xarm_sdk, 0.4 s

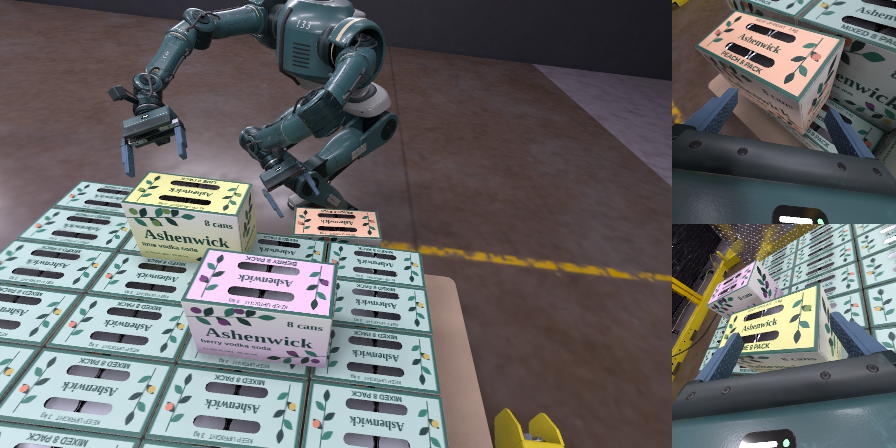R 634 229 644, 31 87 -39, 82 -45 -34, 110. L 318 319 453, -6 83 -55, 92 -17 -36, 110. Camera 789 952 1072, -53 -53 -66, -76 65 9
right.set_servo_cartesian([633.9, 228.9, 644.2, -138.4, -58.7, 24.0])
right.set_gripper_position(850)
left.set_servo_cartesian([317.5, 319.3, 453.5, -146.7, -48.8, 53.3])
left.set_gripper_position(850)

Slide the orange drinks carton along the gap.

right.set_servo_cartesian([629.1, 231.7, 615.6, -138.5, -58.6, 23.2])
left.set_servo_cartesian([318.1, 336.9, 376.6, -145.6, -49.0, 52.5])
